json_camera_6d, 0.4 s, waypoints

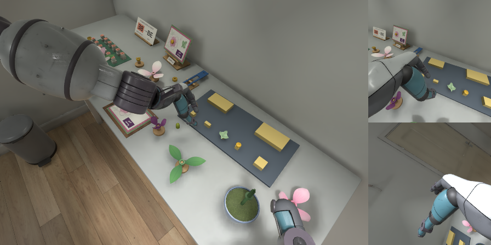R 158 104 156, 31 -79 52, 95 24 -20, 119, tips 21 -14 152, 30 130 154, 6 130 155. L 34 -26 647, 53 61 59, -13 74 -66, 24, tips 21 -27 153, 22 -89 155, 8 -55 93. Camera 1473, 1 -61 -79
{"right": {"position": [0.158, 0.104, 0.156], "rotation": [-0.030, -0.557, -0.830, 0.950, 0.242, -0.197], "gripper": 0.119, "thumb": [0.021, -0.014, 0.152], "index": [0.030, 0.130, 0.154], "middle": [0.006, 0.130, 0.155]}, "left": {"position": [0.034, -0.026, 0.647], "rotation": [0.839, -0.276, -0.468, -0.126, 0.740, -0.661], "gripper": 0.024, "thumb": [0.021, -0.027, 0.153], "index": [0.022, -0.089, 0.155], "middle": [0.008, -0.055, 0.093]}}

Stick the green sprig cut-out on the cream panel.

{"right": {"position": [0.159, 0.104, 0.157], "rotation": [-0.029, -0.557, -0.830, 0.951, 0.241, -0.195], "gripper": 0.119, "thumb": [0.021, -0.014, 0.152], "index": [0.030, 0.130, 0.154], "middle": [0.006, 0.130, 0.155]}, "left": {"position": [0.134, 0.019, 0.679], "rotation": [0.822, -0.430, -0.373, 0.132, 0.781, -0.610], "gripper": 0.024, "thumb": [0.021, -0.028, 0.153], "index": [0.022, -0.089, 0.155], "middle": [0.008, -0.055, 0.093]}}
